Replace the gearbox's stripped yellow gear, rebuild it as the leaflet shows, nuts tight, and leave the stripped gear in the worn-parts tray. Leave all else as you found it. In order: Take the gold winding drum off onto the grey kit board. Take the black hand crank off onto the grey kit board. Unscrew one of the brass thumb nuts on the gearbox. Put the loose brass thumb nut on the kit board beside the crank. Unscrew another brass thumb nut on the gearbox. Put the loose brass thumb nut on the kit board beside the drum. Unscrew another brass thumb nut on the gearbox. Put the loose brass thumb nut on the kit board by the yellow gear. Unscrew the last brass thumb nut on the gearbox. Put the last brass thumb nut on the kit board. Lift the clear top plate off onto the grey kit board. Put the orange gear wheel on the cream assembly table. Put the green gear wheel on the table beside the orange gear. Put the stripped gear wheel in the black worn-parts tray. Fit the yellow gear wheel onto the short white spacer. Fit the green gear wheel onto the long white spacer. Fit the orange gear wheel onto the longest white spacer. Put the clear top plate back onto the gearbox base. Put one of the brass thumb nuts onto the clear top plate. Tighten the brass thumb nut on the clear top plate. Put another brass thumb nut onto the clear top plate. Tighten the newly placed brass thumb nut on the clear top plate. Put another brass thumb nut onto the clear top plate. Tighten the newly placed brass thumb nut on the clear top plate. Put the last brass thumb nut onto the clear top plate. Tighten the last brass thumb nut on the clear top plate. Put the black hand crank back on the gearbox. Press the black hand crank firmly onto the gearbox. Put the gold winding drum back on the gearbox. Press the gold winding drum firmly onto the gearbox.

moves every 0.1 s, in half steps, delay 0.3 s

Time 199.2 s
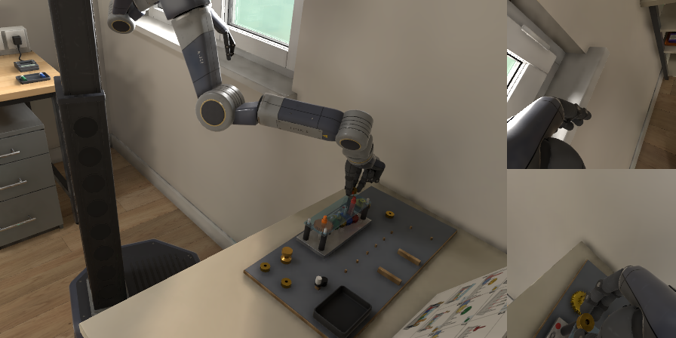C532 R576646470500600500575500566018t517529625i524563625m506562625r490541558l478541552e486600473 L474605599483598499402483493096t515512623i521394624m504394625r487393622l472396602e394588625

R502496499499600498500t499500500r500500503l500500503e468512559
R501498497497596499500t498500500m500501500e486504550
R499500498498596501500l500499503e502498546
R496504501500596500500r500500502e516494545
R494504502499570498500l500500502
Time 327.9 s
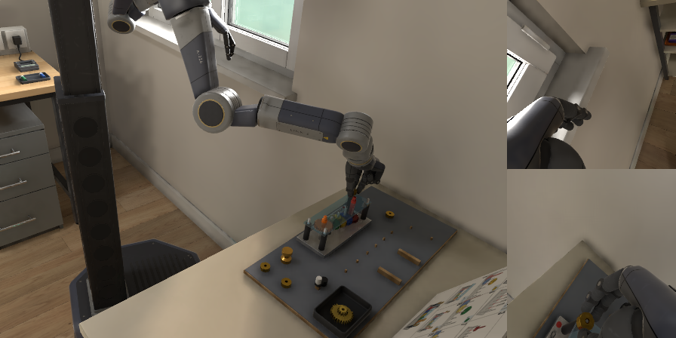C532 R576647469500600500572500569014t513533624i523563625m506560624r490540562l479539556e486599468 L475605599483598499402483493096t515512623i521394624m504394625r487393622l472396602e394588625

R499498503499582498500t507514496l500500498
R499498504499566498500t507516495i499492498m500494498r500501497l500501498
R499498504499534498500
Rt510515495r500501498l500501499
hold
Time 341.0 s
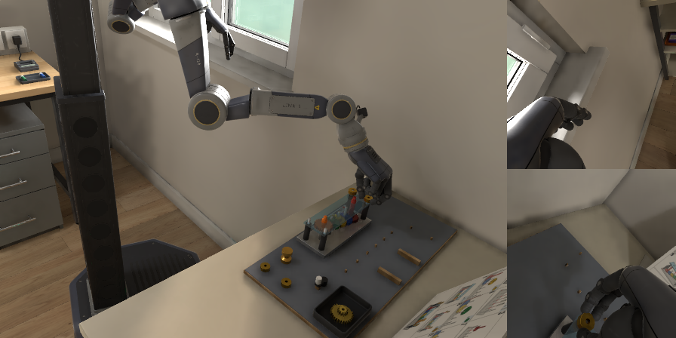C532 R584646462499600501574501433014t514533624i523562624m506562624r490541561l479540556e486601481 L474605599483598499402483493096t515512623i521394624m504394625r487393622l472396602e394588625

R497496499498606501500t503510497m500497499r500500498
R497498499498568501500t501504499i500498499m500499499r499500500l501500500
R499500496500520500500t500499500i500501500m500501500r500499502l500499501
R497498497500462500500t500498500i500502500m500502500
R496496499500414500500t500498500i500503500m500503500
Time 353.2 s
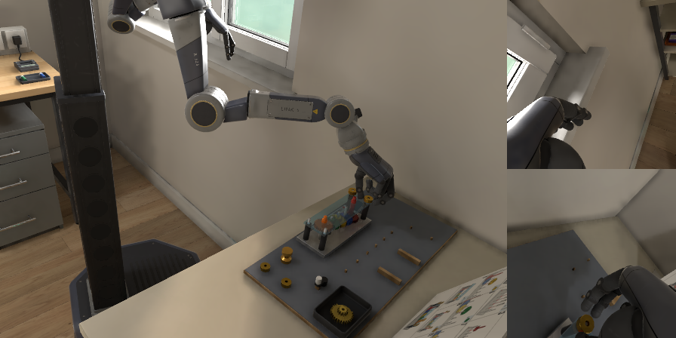C532 R584646462500600500592500461023t515528625i524566626m507566625r490540565l479539559e482602476 L474605599483598499402483493096t515512623i521394624m504394625r487393622l472396602e394588624

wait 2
Rr500500501
hold
Rt500504500i500497500m500498501
Ri500496500m500496501
Rt500501499i500499499m500498500
R497498499500502500500t500505498i499498499r500500499
R497498499500506500500t500503500i500499500m500498500
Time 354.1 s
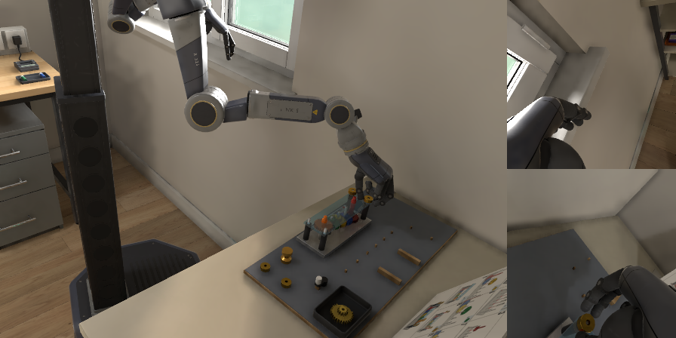C532 R584646462500600500592500461020t515529625i524564626m507565626r490540566l479539559e482602476 L474605599483598499402483493096t515512623i521394624m504394625r487393622l472396602e394588624

R499496498500536500500t499500500i500501500m499500500e516498520
R501494497500576500500t500505499i500499500m499497499e535494536
R500496500500600500500t501510497i499496499m500496498r500500497l501501498
R499496503500608500500t502514496i499494499m500494498
R499496503499608498500i499495498r500500497l501501497
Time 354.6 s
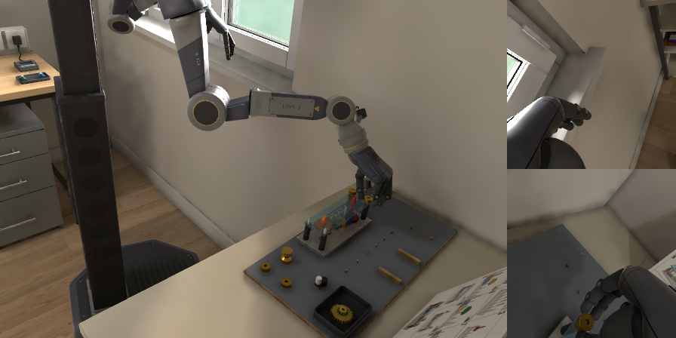C532 R584646461499600500577501436018t514530625i524563625m506563625r490540566l479539559e485601480 L474605599483598499402483492096t515512623i521394624m504394625r487393622l472396602e394588624

R501496502498608501500i499494498m500495498r500500498
R500496500498576501500t502505499i500497499m500498499r500500499l500500499
R501498497t500499500i500501500m500501500r500500501l500500502
R499498498500472500500t500497500i500502500m500502500l500500502
R497496499502422499500t501497500i500503500m500503500
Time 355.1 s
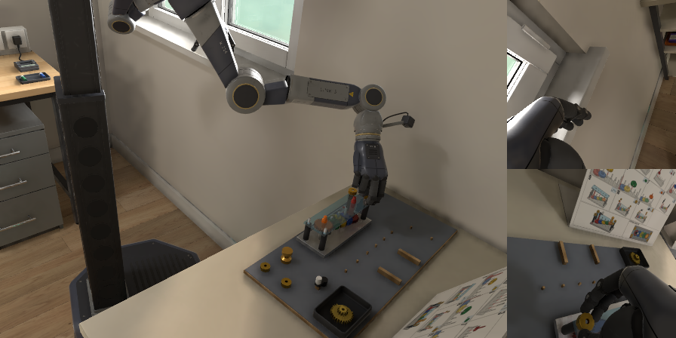C532 R584646462500600500494500400014t513532624i524562625m506560624r490540562l479540556e506590487 L474605599483598499402483493096t515512623i521394624m504394625r487393622l472396602e394588624

R497496499502398499500
R499496498500392500500
R501498497500392500500i500501500m500501500r500500501
R501500497499396498500t502501501m500501501r500500503l500499502e448514457
R499500498499426498500t502501500
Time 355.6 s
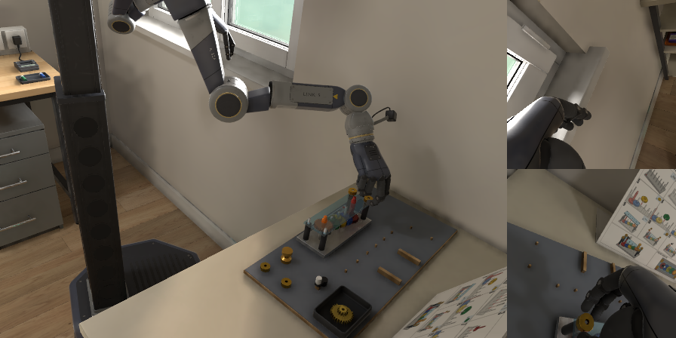C532 R584646462499600501558501419021t513528624i524565625m506564624r490540563l479540558e490600483 L474605599483598499402483492096t515512623i521394624m504394625r487393622l472396602e394588624

R496504499502468499500t502506499i500498500m500499500r500500501l500499500e486502480
Rt502511497i499495499m500495498r500500497l500500497
R497500499500502500500t502514496i499493498m500494497l501500497
R499498498500530500500m500495498r500500497l501501497e510498516
R501496497500570500500r500500497l501501497e530494536
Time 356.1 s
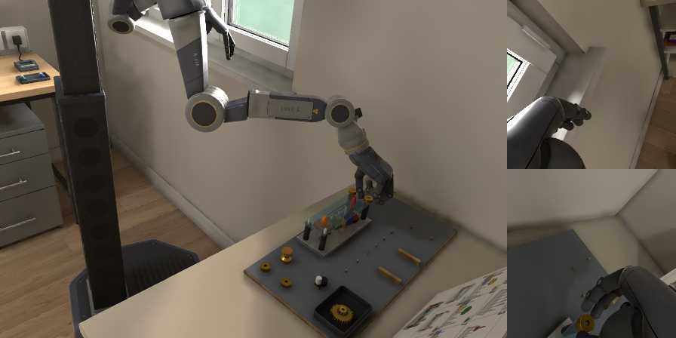C532 R584646462500600500592501461018t515531624i524564625m506563625r490540565l479539558e482602476 L474605599483598499402483492096t515512623i521394624m504394625r487393622l472396602e394588624

R501496497500596500500t501510497i499497499m500497499
R500496500499608498500t501512497i499496499m500496499r500500497l500500498
R500496500497610499500r500500497l500500498
R498496501498610501500t502512497l500500498
R497496499500586500500t501506498i500498499m500498499r500500499l500500499
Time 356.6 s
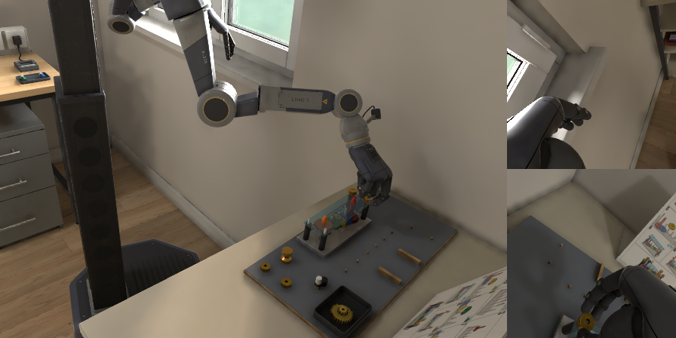C532 R584646462500600501549501413015t514532624i523563624m506562624r491540560l479540554e492599483 L474605599483598499402483493096t515512623i521394624m504394625r487393622l472396602e394588624

R499498496500540500500t500499500i500499500m500499500r500500502l500500501
R499498496500484500500t500498500i500501500m500501500r500500502
R496498499500432500500
R496498499500402500500
R499496498500392500500i500499500
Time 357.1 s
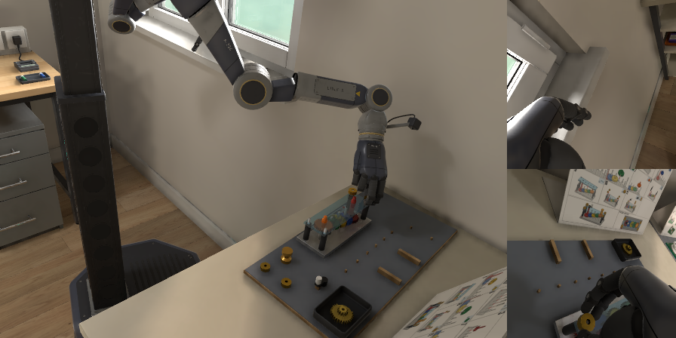C532 R584646462500600501500501400018t513530624i523563624m507563625r491540560l479540553e505591487 L475605599483598498402483493096t515512623i521394624m504394625r487393622l472396602e394588624

R501496497500392500500
R499500498499394498500e443518461
R499502498499416498500e463508456
R497502497499460498500
R497500499501490497500
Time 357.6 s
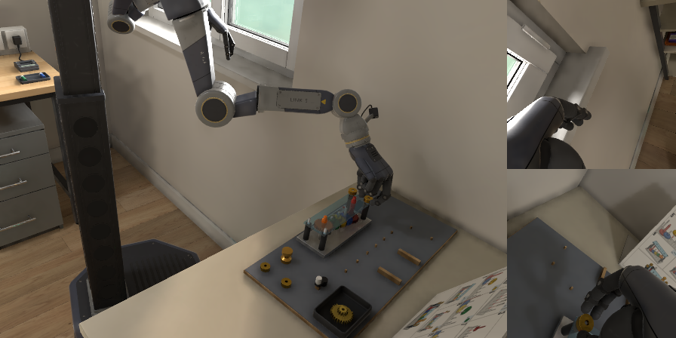C532 R584646462499600500583501445019t514530624i523563625m507564625r491540560l479540554e484602479 L474605599483598498402483492096t515512623i521394624m504394625r487393622l472396602e394588624

hold
hold
R498502501t501501500i500502501m500501501r499500506l500499506
Rt502506499i500499500m500498500r499500505l500499505
R497500499501502502500t502511497i500497499m499496498r500501501l500500501
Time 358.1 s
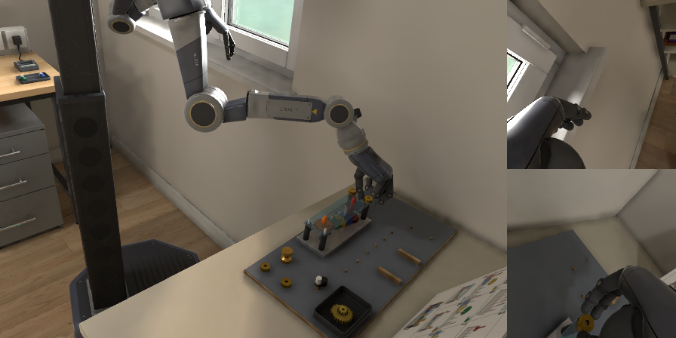C532 R584646462500600500592500461019t514529624i523563625m507564625r491540560l479540554e482602476 L474605599483598499402483493096t515512623i521394624m504394625r487393622l472396602e395588624

R499498498501508502500t502513496i499495498m499494497r500500497l501501497
R501496497500544500500r500500497e519496523
R501494497500584500500t501512497i499495499m500495499r500500497l501501498
R502494499500602500500m500497500r500500497l500500498
R500496500497608499500m500496499l500500498
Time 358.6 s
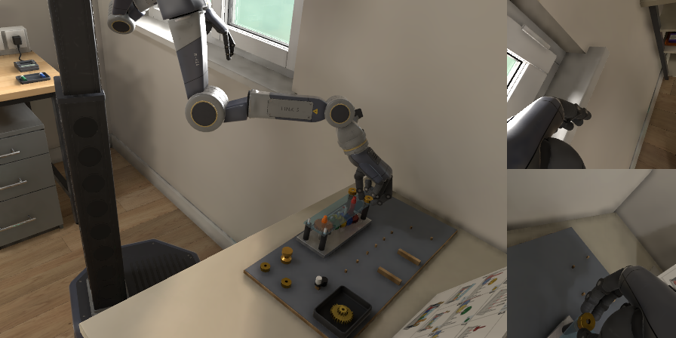C532 R584646462499600501585501448015t515532623i523562624m506561624r490540562l479540555e483602479 L474605599483598499402483493096t515512623i521394624m504394625r487393622l472396602e394588624

R498496501497610499500r500501497l500500498
R498496501498606501500t502510497i500496499m500497499r500500498
R497498499498568501500t501503499i500498499m500499499r499500500l501500500
R499498496500518500500t500499500i500501500m500501500r500499502l500500501
R497498497500462500500t500498500i499502500m500502500
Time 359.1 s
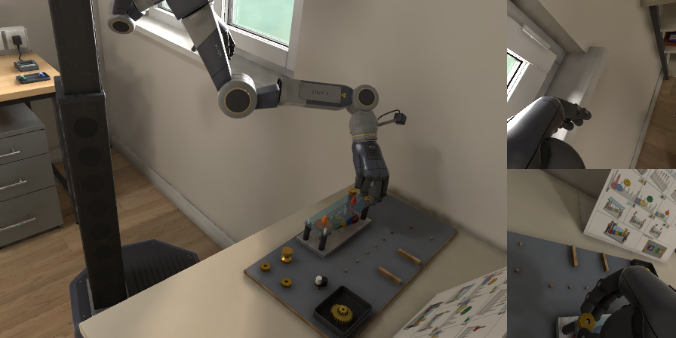C532 R584646462500600501502501400014t514533624i524562625m506562625r490541558l479540553e504592486 L474605599483598499402483493096t515512623i521394624m504394625r487393622l472396602e394588624

R496496499500416500500t500498500i500503500m500502500
R496496499500396500500i500501500
R499496498500392500500
R503498497500392500500m500501500l500500501e436524470
R503500497499398498500t501502501i500500501m501499501r500501506l500499506e451512454
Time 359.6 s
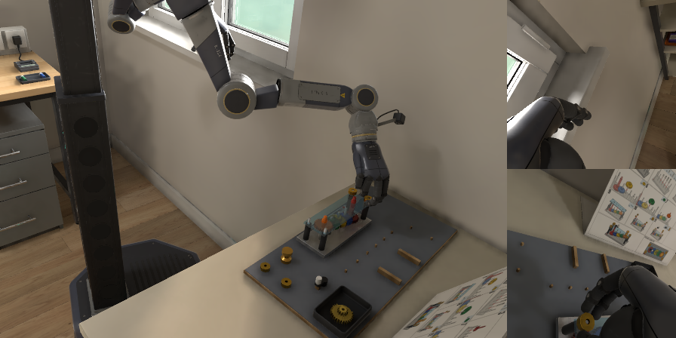C532 R584646462500600500543501410020t514529624i524565625m506564624r490540560l478540554e493598483 L474605599483598499402483493096t515512623i521394624m504394625r487393622l472396602e394588624

R499500498501432497500t501502500i500501500m501500500
R496502499t502507499i500499500m500498500r500501503l501500503
R499502503t502511496i499496498m500496498r500501498l501501498
R500500500500504500500t502513496i499495499m499495498r500500497
R501496497500536500500r500500497e514498516
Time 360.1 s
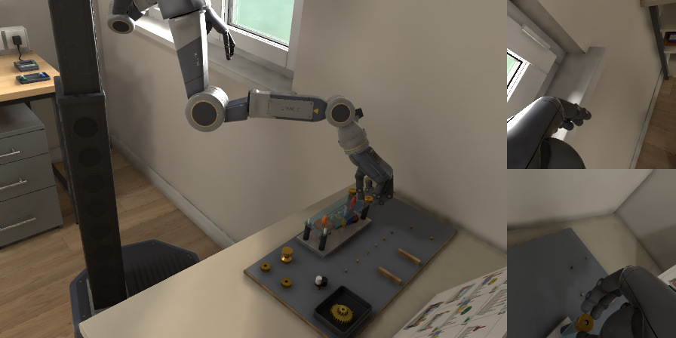C532 R584646461500600500592500460019t515530624i523564625m507564625r490540565l478539559e482602476 L474605599483598499402483493096t515512623i521394624m504394625r487393622l472396602e394588624

R501496497500578500500t501512497i500495499m500496499r500500497l500500498e534494534
R502496499500600500500l500500498
R500496500499608498500r500500497l500500498
R500496500497610499500t503512497m500495499l500501498
R498496501498610501500t503511497m500496499l500500498
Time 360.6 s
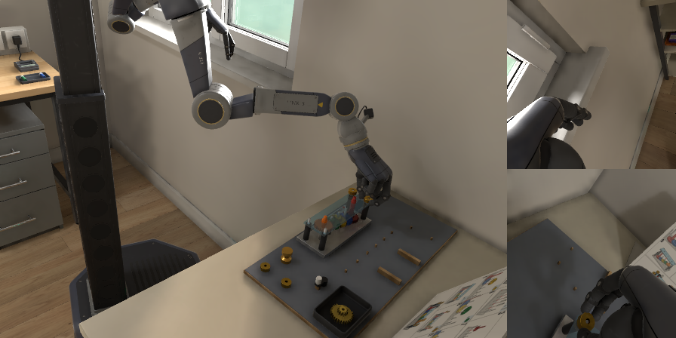C532 R584646462499600501563501422014t514533624i524562625m506562624r490541561l479540555e488600481 L474605599483598499402483492096t515512623i521394624m504394625r487393622l472396602e395588624

R497498499498578501500t501505499i499498500m500498500l501500500
R499498498t500499500i500501500m500500499r500500501l500499501
R499498496500474500500t500498500i500502500m500502500
R497498499502424499500t500498500i500502500m500502500l500500501
R496496499500398500500i500501500m500502500
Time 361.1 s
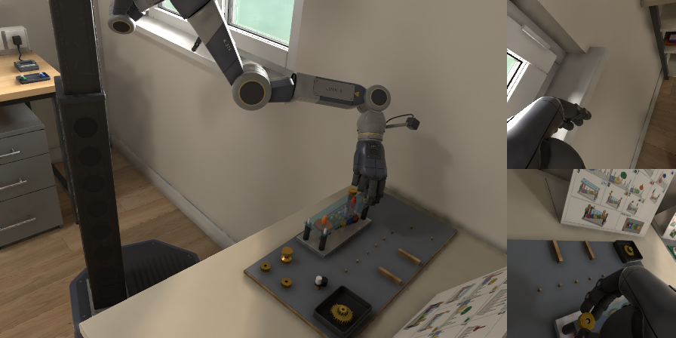C532 R584646462500600500493500400016t513532624i524563625m506563625r491541559l479540554e507590487 L475605599483598498402483493096t515512623i521394624m504394625r487393622l472396602e394588624

R499494496500392500500
R501498497500392500500e430526472
R500502500499394498500t500499500r500500501e446516458
R499502498501424497500e467506461
R499500498501468497500
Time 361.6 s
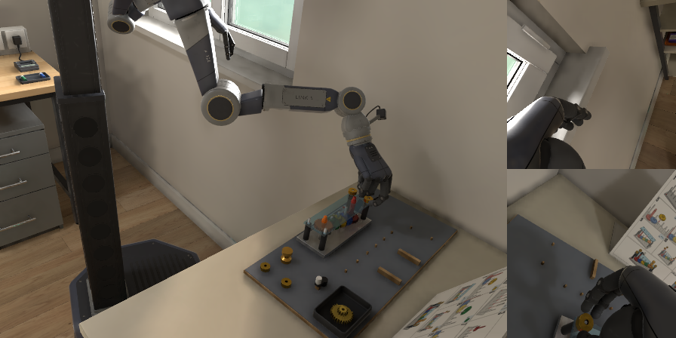C532 R584646462499600500573501432020t513529624i524564625m506565625r491541560l479540554e486601481 L474605599483598499402483492096t515512623i521394624m504394625r487393622l472396602e394588624

hold
hold
R497500499t502501500i500501501m500501501r500500502l500499502
Rt502502500r499500505l500499505
R496500499t502506499i500498500m500498500r499500504l500499504
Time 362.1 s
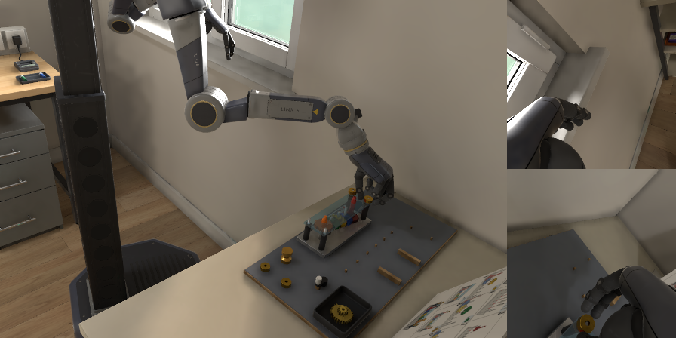C532 R584646462500600500592500461021t513528624i524564625m506565625r491541561l479540555e482602476 L474605599483598499402483493096t515512623i521394624m504394625r487393622l472396602e394588624

Rt501512497i499495498m500495498r499500500l500501500
R497498499500508500500t501514496i499494498m499493497r500500497l501501497
R501496497500546500500e519498523
R501496497500584500500i499495499r500500497l501501498
R502494499500602500500t502512497m500497500r500500497l500500498
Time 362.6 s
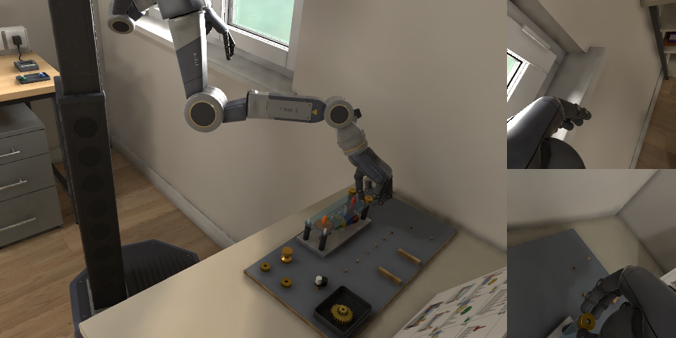C532 R584647462500600500591500458015t515533624i523563625m506563624r490540563l479540557e482602476 L474605599483598499402483493096t515512623i521394624m504394625r487393622l472396602e394588624

R499494498498608501500i499495499l500500498
R497496499498610501500i499494498r500501497l500500498
R497496499498604501500t502510497i499495499r500500498
R497498499498566501500t500504499i500498499m500499499r499500500l501500500
R499498496500518500500t500499500i500501500m500501500r500500502l500500501
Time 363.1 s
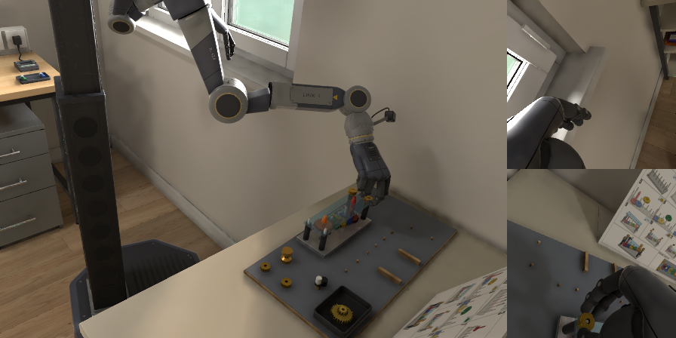C532 R584646462500600501521501402014t515533624i523562625m506562625r490541559l479540554e499595484 L474605599483598499402483493096t515512623i521394624m504394625r487393622l472396602e395588624

R497498497500462500500t500498500i500502500m500502500
R496496499500416500500t500498500i500503500m500503500r500500501l500500501
R496496499500396500500i500502500m500502500
R499496498500390500500
R501498497500392500500t500499500r500500501l501500501
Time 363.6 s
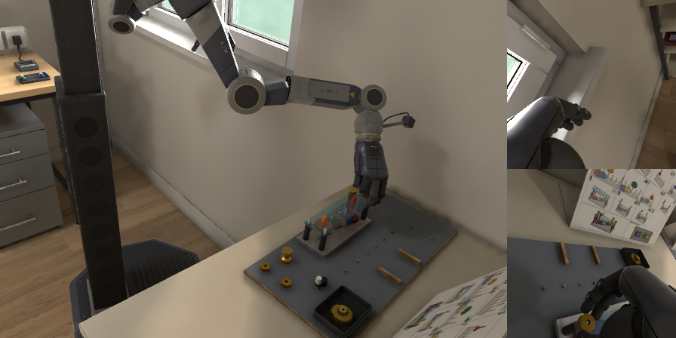C532 R584646462500600500524501403019t514530624i523564625m506564625r490541560l478540554e498596484 L474605599483598498402483493096t515512623i521394624m504394625r487393622l472396602e394588624

R502500499499398498500t501502500i500499500m501499500r500500506l501499505e452512462
R500500500501432497500i500501500m501500500
R498502501501474497500t501507499i500498500m500498500r500500503l500500502
Rt501512497i500496499m500496499r500500497l500500498
R498500501500504500500t501514496i499494499m499495499r500500497l501500497
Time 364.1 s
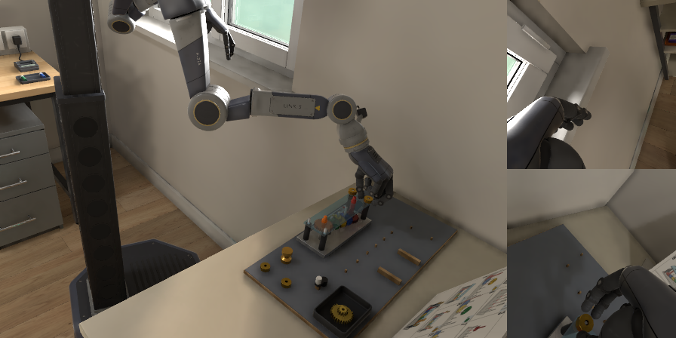C532 R584646461499600500591501458020t515530624i523565625m507564625r490540565l479539559e482602476 L474605599483598499402483493096t515512623i521394624m504394625r487393622l472396602e394588624

R501498497500538500500r500500497l501501497e514498516
R501496497500578500500t502513496i499495498m500495498r500500497e536492534
R501496497500600500500l500500498
R500496500499608498500r500500497l500500498
R500496500499610498500i499495499l500500498
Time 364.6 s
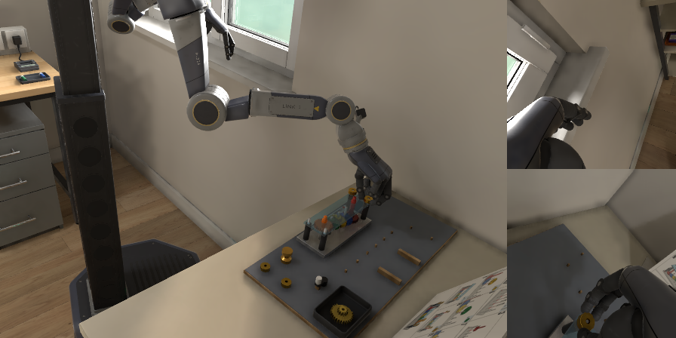C532 R584646462499600500577501436015t514533624i523563625m506562624r490540561l479540555e485601480 L474605599483598499402483492096t515512623i521394624m504394625r487393622l472396602e394588624

R497496499500608500500t502512497
R497496499498576501500t501505499i500498500m500498500
R499498498t500499500i500500499m500501500r500500501l500500501
R499498496500474500500t500498500i500502500m500502500
R496498499500424500500i500502500
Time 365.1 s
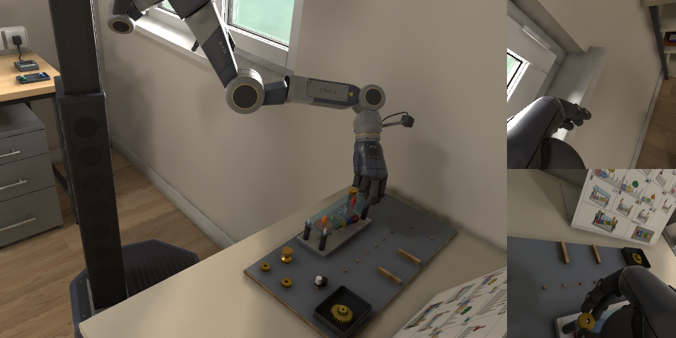C532 R584646462500600500495500400015t514533624i523563625m506562624r490540559l479540553e506590487 L475605599483598498402483493096t515512623i521394624m504394625r487393622l472396602e394588624

R496496499500398500500
R499494498500392500500i500499500
R501498497500392500500i500498500e432528472
R499502498499396498500e446516458
R500502500501424497500
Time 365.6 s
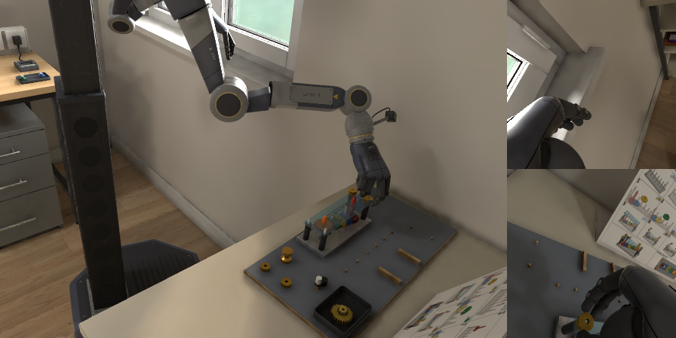C532 R584646462499600500558501418019t514530624i523564625m506564624r490540560l478540554e490600483 L474605599483598499402483493096t515512623i521394624m504394625r487393622l472396602e394588624

R499502498501466497500e487500481
hold
R497500499t500501499
Rt501500500i500502501m500501501r500500503l501499502
Rt501503500i500501501r500500506l501499505
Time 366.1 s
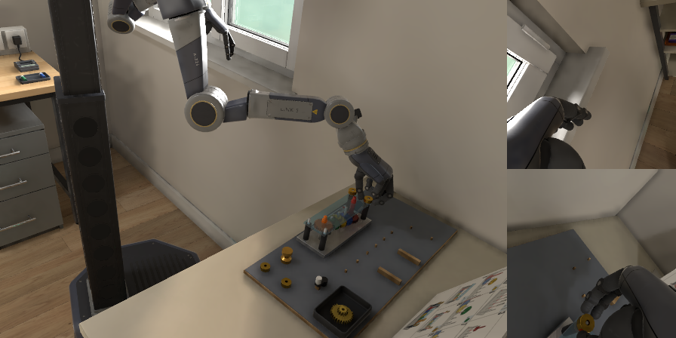C532 R584646462500600500592500461019t514529624i523563625m506564624r490540560l478540554e482602476 L474605599483598499402483493096t515512623i521394624m504394625r487393622l472396602e394588624

Rt502508499i500498500m500498500r500500504l501499504
R498498501500502500500t502513497i499494498m500495498r500501499l500501499
Rt502514496m499494498r500500497l501500497
R502498499500528500500t501514496i499494498m499494498r500500497e514500514
R501496497500570500500r500500497l500501498e532494535
